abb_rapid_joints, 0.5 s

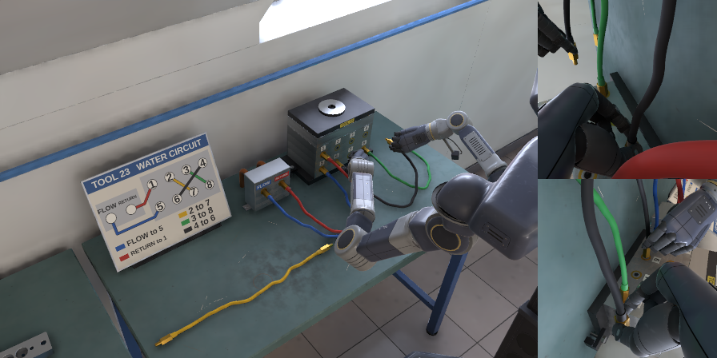R joints 26 26 -14 79 52 -67 -128, 622 -225 86, 82 -7 -57, 0 99 -12, 3, tips 16 34 124, 16 61 126, 7 45 63, -10 43 56, -22 42 51. L joints 14 45 -66 64 37 -30 -69, 654 -27 53, 81 7 -58, 0 99 12, 0, tips 16 -35 124, 17 -56 125, 6 -44 69, -10 -40 61, -21 -39 55. Torso joints 656. Base. Camera -316 967 1220, 61 -43 -67, -57 -82 0
T_ROB_R: MoveAbsJ [26.4,26.0,-14.5,79.0,52.4,-67.4,-128.0], vmax, fine, tool0;
T_ROB_R: g_MoveTo 3.4;
T_ROB_R: Set_thumb [15.8,34.3,124.3];
T_ROB_R: Set_index [15.6,60.6,125.9];
T_ROB_R: Set_middle [6.7,44.8,62.7];
T_ROB_R: Set_ring [-9.9,43.1,56.1];
T_ROB_R: Set_little [-22.3,42.0,50.8];
T_ROB_L: MoveAbsJ [14.0,45.1,-66.2,64.2,37.3,-29.5,-68.8], vmax, fine, tool0;
T_ROB_L: g_MoveTo 0.0;
T_ROB_L: Set_thumb [16.3,-34.8,124.3];
T_ROB_L: Set_index [16.6,-56.1,125.4];
T_ROB_L: Set_middle [6.1,-43.6,69.3];
T_ROB_L: Set_ring [-9.7,-39.8,61.1];
T_ROB_L: Set_little [-20.8,-39.2,55.1];
Set_torso [656.4];
Set_base [0.0,0.0,0.0];

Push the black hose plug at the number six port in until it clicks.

T_ROB_R: MoveAbsJ [26.2,26.5,-14.5,78.0,52.4,-67.1,-128.1], vmax, fine, tool0;
T_ROB_R: g_MoveTo 0.0;
T_ROB_R: Set_thumb [17.0,51.3,118.2];
T_ROB_R: Set_index [18.4,43.6,119.9];
T_ROB_R: Set_middle [6.7,44.8,62.9];
T_ROB_R: Set_ring [-10.1,43.3,55.5];
T_ROB_R: Set_little [-22.0,42.0,50.9];
T_ROB_L: MoveAbsJ [12.4,48.9,-66.5,58.2,44.6,-26.9,-73.3], vmax, fine, tool0;
T_ROB_L: Set_thumb [17.6,-58.8,114.7];
T_ROB_L: Set_index [20.2,-33.4,115.2];
T_ROB_L: Set_middle [6.2,-43.7,63.6];
T_ROB_L: Set_ring [-9.7,-40.3,57.8];
T_ROB_L: Set_little [-21.0,-40.2,52.1];
Set_base [-0.2,0.0,0.0];
